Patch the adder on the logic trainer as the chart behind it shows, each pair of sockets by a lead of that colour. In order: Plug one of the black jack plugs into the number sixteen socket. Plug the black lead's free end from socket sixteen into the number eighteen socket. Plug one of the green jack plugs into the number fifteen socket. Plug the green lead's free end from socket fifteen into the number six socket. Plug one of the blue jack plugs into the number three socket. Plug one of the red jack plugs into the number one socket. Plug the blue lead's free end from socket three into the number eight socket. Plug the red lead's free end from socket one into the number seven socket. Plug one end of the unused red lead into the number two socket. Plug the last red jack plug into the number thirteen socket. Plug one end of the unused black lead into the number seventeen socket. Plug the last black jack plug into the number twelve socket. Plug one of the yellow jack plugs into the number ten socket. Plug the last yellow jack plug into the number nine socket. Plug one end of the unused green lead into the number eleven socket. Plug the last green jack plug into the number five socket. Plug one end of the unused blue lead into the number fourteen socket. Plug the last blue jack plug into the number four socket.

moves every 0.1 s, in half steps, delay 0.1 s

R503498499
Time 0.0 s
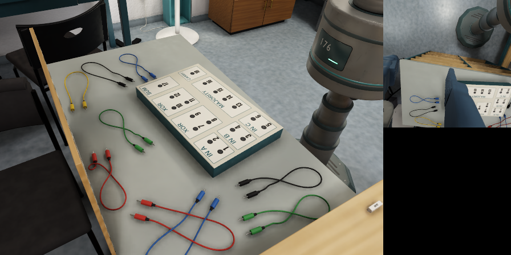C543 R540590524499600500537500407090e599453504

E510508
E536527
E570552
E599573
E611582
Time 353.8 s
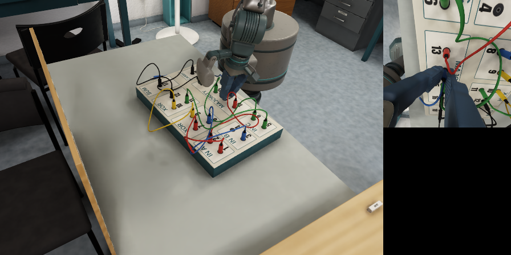C543 R528642439488598515410495458010e555516499

R501518503
hold
R501512503
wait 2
R501502503
R501492503
hold
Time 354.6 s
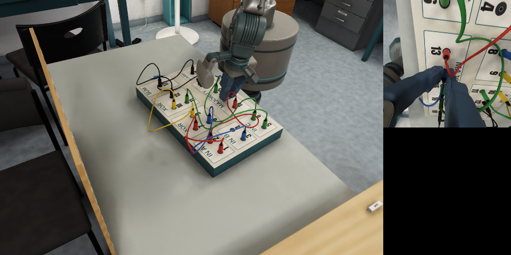C543 R528643439488598515410495458010e554516499

R501490503
hold
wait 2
R499494502500500500510
R498498499500500500509
R498494499
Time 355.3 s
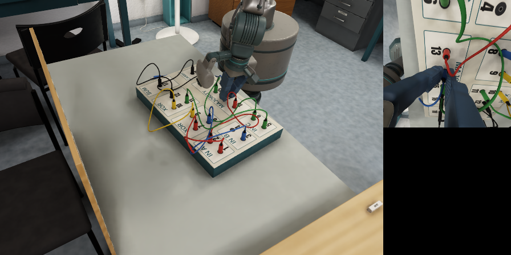C543 R528643439488598514409495458010e554516499

R500490500
R503464497
R507436494498502499500
R503402497491508491500
R496382509482514481500
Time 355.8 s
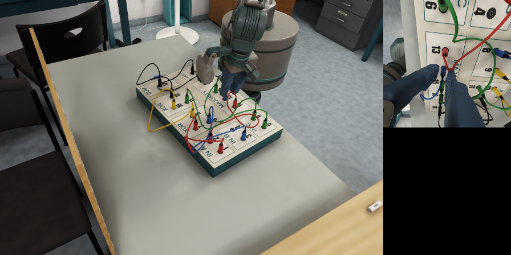C543 R528637438488598514409495458019e555514501

R473384532472522468500
R454402555467530460500
R430436574466534460500
R417462588468534467500
R408486595472536479500
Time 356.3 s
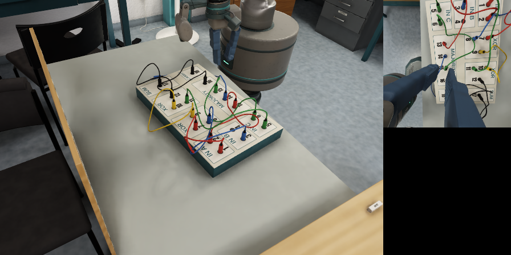C543 R520612447514599491404511476019e550500525

R405494598473538491500
R404498597474540503500
R401496598474544513500
R398498594473548523500
R400498590473548529500
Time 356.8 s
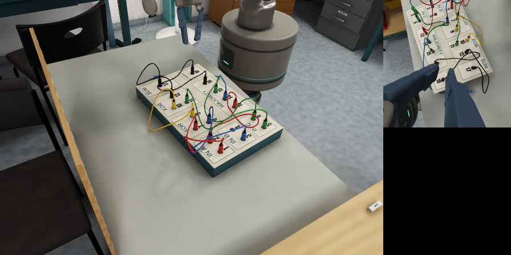C543 R498610468515592464401517502019e547495545

R419504576477540529500
R441508558485530522500
R464516534493516512500
R482518517
hold
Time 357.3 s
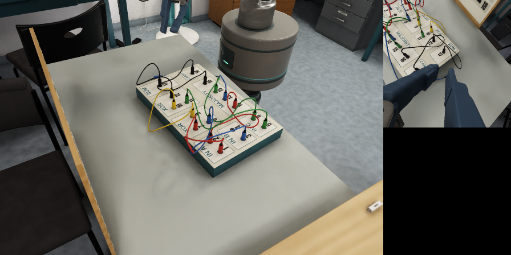C543 R476612487482583447406501534019e549493554

hold
R504498501
hold
hold
hold
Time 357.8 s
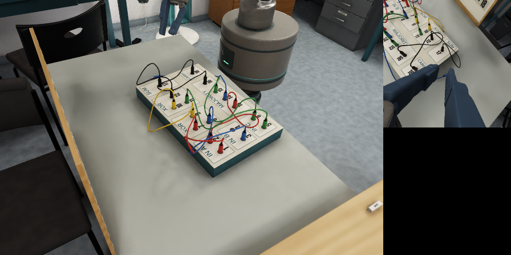C543 R476614488481583447406500534019e548493553

B500501500
B498509500
B495523500
B492539499
B490551499
B489556499
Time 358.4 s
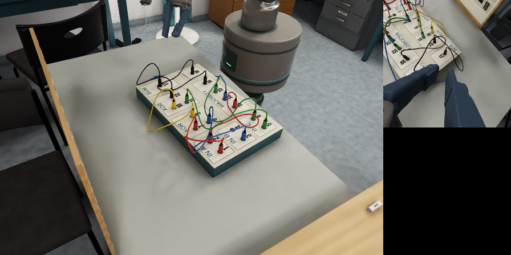C543 R480613482481583447406500534019e553493547

B489555500
B491546500
B494532500
B497515500
hold
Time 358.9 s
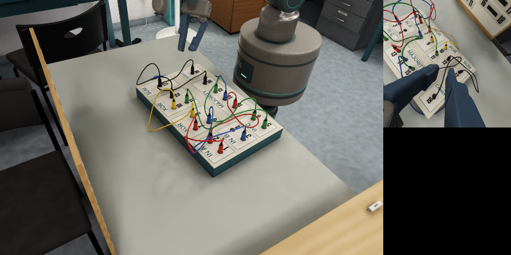C543 R494614460481583448406500534019e566493526

hold
hold
hold
hold
hold
